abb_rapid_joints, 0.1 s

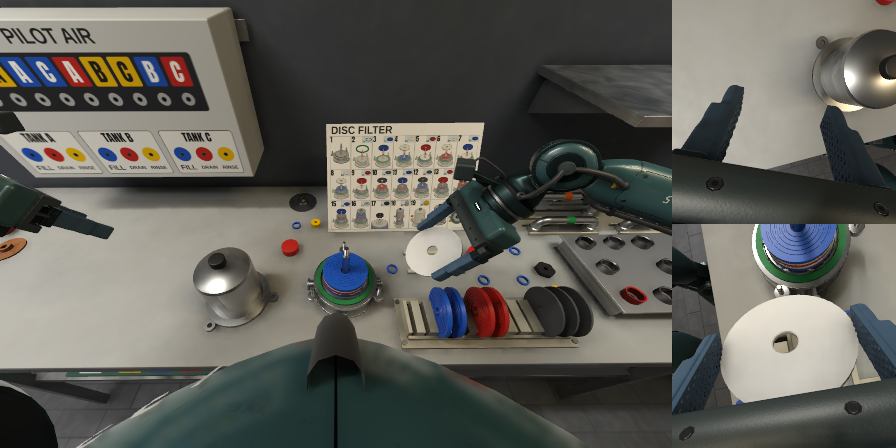R joints 76 69 -79 121 -73 65 -43, 378 -172 208, 0 55 -83, 100 1 1, 97. L joints 132 100 -116 123 -87 81 0, 379 398 271, 38 -17 -91, -42 -91 0, 61. Torso joints 491. Base. Head 0 47. Camera 109 0 559, 68 0 -73, 0 -100 0
T_ROB_R: MoveAbsJ [75.8,68.8,-78.6,121.4,-73.5,65.1,-43.0], vmax, fine, tool0;
T_ROB_R: g_MoveTo 97.2;
T_ROB_L: MoveAbsJ [131.5,99.6,-116.3,122.6,-87.5,81.1,-0.1], vmax, fine, tool0;
T_ROB_L: g_MoveTo 60.6;
Set_torso [491.0];
Set_base [0.0,0.0,0.0];
Set_head [0.0,46.9];

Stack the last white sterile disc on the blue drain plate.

T_ROB_R: MoveAbsJ [68.1,63.5,-76.8,117.7,-67.1,51.9,-49.8], vmax, fine, tool0;
T_ROB_R: g_MoveTo 87.2;
Set_base [-0.1,0.0,0.0];
